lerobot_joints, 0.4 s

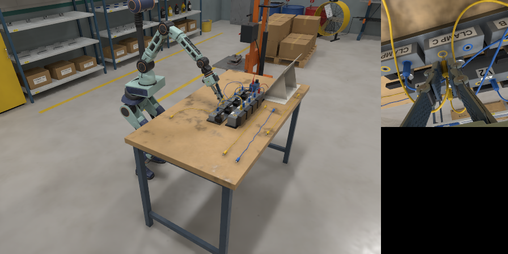R joints 3 31 -6 99 1 17 3, 682 -91 97, 54 -11 -84, 18 98 -1, 13. Torso joints 279. Base. Camera 1190 -1734 944, -35 77 -53, 92 40 -2
{"j1.pos": 2.7, "j2.pos": 30.6, "j3.pos": -5.5, "j4.pos": 98.8, "j5.pos": 1.2, "j6.pos": 17.4, "j7.pos": 2.8, "grip.pos": 9, "t1.pos": 279.1, "forward.pos": 0.0, "left.pos": 0.0, "turn_left.pos": 0.0}

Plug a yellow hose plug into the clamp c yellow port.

{"j1.pos": 3.0, "j2.pos": 31.2, "j3.pos": -5.2, "j4.pos": 100.0, "j5.pos": 1.4, "j6.pos": 14.8, "j7.pos": 2.8, "grip.pos": 0, "t1.pos": 279.1, "forward.pos": 0.0, "left.pos": 0.0, "turn_left.pos": 0.0}
